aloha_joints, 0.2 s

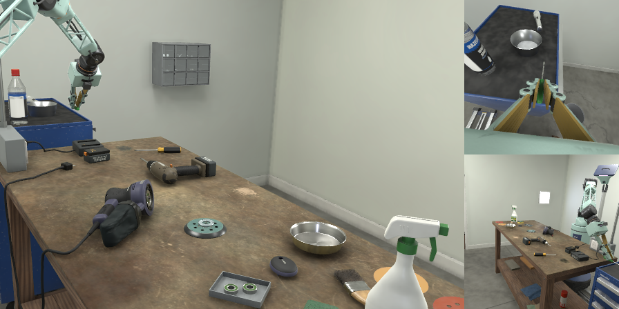R joints -22 55 68 52 37 99, 1023 575 155, 26 61 -75, 92 -40 -1, 14. Torso joints 165. Base. Camera -485 -1148 579, 83 48 -28, 51 -86 5
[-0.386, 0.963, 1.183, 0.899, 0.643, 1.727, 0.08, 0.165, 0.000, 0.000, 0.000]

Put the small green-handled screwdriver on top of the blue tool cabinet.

[-0.407, 1.025, 1.107, 0.911, 0.620, 1.743, 0.05, 0.164, 0.000, 0.000, 0.000]
